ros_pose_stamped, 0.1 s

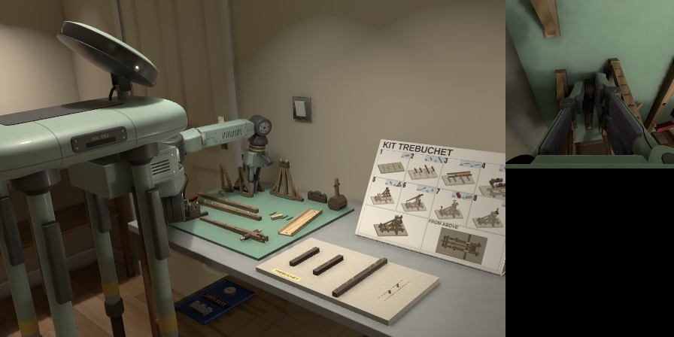R 773 235 854, -13 16 -98, -99 1 13, 16. Base. Camera -460 -1110 1454, 65 71 -28, 71 -69 -8
pose: {position: {x: 0.7725, y: 0.2352, z: 0.8537}, orientation: {x: -0.696, y: 0.711, z: 0.104, w: 0.010}}
gripper: {position: 0.0157}
base: {forward: 0.0000, left: 0.0000, turn_left: 0.000}

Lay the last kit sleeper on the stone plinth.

pose: {position: {x: 0.7725, y: 0.2349, z: 0.8539}, orientation: {x: -0.696, y: 0.711, z: 0.104, w: 0.010}}
gripper: {position: 0.0005}
base: {forward: 0.0001, left: 0.0000, turn_left: 0.000}
